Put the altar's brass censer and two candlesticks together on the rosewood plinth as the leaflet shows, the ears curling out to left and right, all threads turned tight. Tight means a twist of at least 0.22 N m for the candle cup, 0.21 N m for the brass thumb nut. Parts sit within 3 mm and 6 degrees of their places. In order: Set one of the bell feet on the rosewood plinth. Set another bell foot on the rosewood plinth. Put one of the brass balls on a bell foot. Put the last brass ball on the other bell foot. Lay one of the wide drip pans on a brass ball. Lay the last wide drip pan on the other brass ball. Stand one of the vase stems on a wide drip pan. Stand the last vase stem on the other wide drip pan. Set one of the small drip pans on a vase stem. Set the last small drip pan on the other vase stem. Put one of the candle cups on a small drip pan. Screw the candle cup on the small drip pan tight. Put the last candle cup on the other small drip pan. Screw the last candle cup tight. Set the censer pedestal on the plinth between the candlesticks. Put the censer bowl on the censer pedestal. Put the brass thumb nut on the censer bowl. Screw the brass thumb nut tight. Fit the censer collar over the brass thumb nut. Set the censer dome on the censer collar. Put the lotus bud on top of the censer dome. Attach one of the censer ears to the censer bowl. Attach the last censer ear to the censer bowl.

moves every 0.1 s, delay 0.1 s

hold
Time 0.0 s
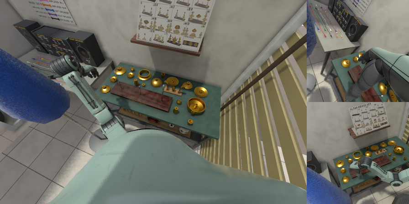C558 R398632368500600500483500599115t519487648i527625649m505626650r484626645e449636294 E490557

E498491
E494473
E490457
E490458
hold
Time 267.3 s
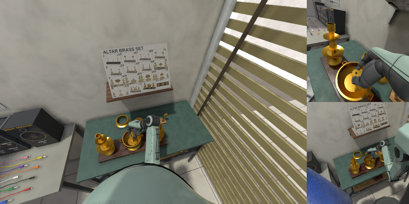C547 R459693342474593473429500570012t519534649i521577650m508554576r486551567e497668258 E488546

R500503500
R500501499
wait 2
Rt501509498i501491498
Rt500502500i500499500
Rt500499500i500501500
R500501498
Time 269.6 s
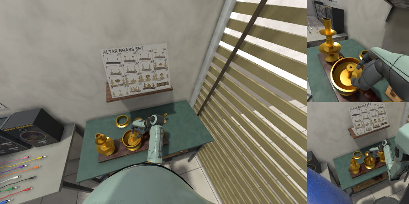C547 R465695345474593473429500570021t520528649i520584650m508552589r486548580e499668260 E488546

R485499503
R472498504
R473499498
R480500491
R480501490
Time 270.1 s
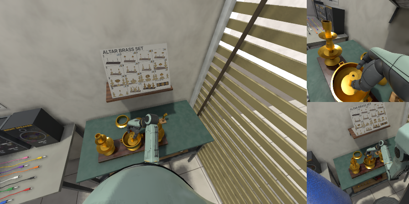C547 R456695345474593473428501570029t515520649i520584650m508552589r486548580e497667261 E488546

R480501493t506511499
R487501490t505514499
R500500486t502514499
R518500487t500506500
R530500492t499499500
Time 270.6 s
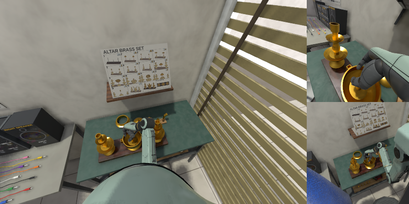C547 R452695338474593473429500570017t522532648i520584650m508552589r486548580e496669254 E488546

R528500501t498496500
R520500509t498496500
R519501511
R519501508i500491499
R513500510i501489499
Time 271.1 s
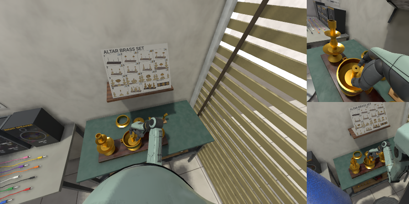C547 R465695340473593473429500570024t519529648i519592651m508552589r486548580e499668255 E488546

R501499514i501489499
R482499513i500495499
R469500509i500501500
R472501499
R480500491i500503500
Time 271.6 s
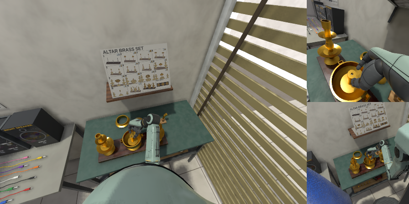C547 R458695346474593473429501570024t516524649i520582650m508552589r486548580e498667261 E488546

R481501489t506506500
R479501491t508511500
R485501490t506514499
R499501486t503514499
R519500487t500505499
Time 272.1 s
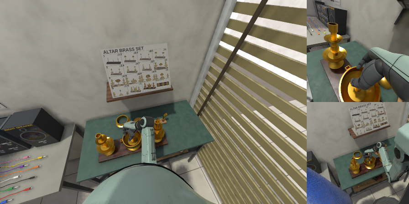C547 R451695340474593473429501570020t522529649i520584649m508552589r486548580e496668256 E488546

R532499492t498498500
R528500501
R519501509t498496501
R518501510t499498500i499494500
R519501508i499491500
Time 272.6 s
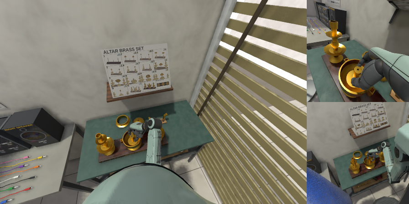C547 R463695340473593473429500570025t520528649i520592650m508552589r486548580e498669254 E488546

R513500510i500489499
R501499514i501489499
R483500513i500495499
R469501509i500501500
R471500499i500503500
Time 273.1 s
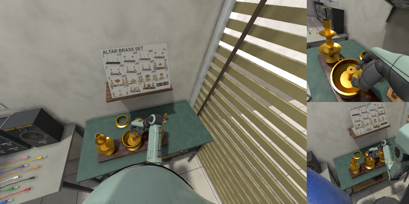C547 R461695346474592473429500570020t520528648i520581650m508552589r486548580e498667261 E488546

R480499491
R482501489t505507500
R480501491t507512500
R486501490t506515499
R498501486t503514499
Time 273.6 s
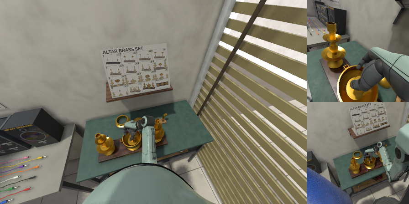C547 R451695342474593473429501570026t520523649i520584650m508552589r486548580e496668258 E488546

R518500487t501506499
R532499492t499498500
R529499501t498495500
R520500509
R518501511
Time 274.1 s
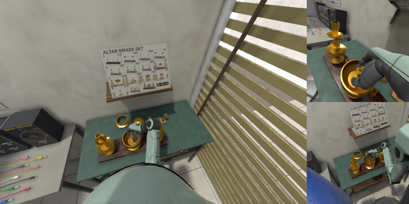C547 R460695338473593473429499570023t520529648i520591651m508552589r486548580e497669253 E488546

R519501508i499491499
R513500510i500489499
R501499514i500489499
R483500513i500495499
R470501508i500501500
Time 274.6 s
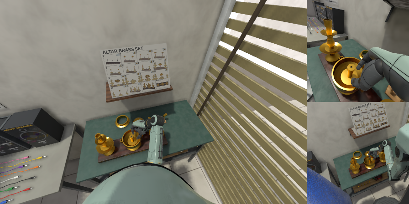C547 R464695345473592473429500570020t520528648i520582650m508552589r486548580e498668260 E488546

R471501499i500503500
R480499491
R481500489t505507500
R480501492t506512500
R486501490t505514499
